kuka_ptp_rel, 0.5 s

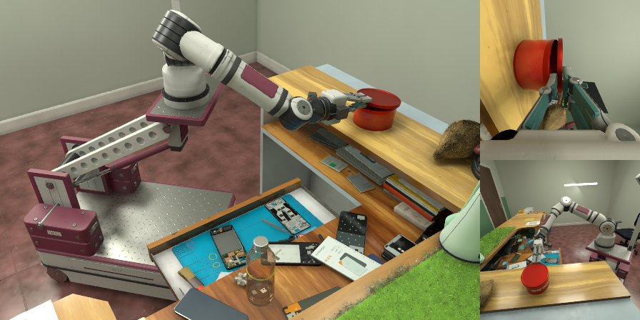R joints 75 61 55 98 53 45 -40, 879 -172 381, 69 70 -17, 12 12 99, 9. Torso joints 385. Camera 786 -1295 980, -19 78 -60, 98 22 -2

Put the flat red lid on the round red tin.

PTP_REL {A1 0.67, A2 -0.18, A3 -0.35, A4 0.16, A5 -0.37, A6 0.74, A7 0.28}
GRIP(0.0)
